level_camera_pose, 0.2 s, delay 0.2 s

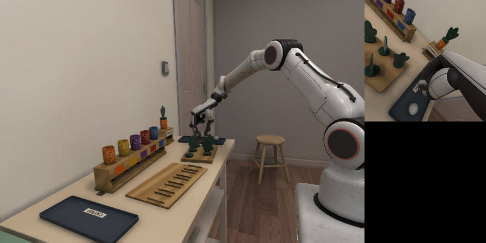R 98 286 1122, 0 100 0, -99 0 11, 16, tips 21 46 176, 33 83 178, 9 85 178, -14 57 88, -30 56 80. Base. Camera 1103, -1 19 98, 100 4 0
R524571531500600500401500511016t500500500i500500500m500500500r500500500l500500500 B500500500

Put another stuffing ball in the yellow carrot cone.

R513558513501600500400501507013t500502499i500499500m500499500r500501498l500500499
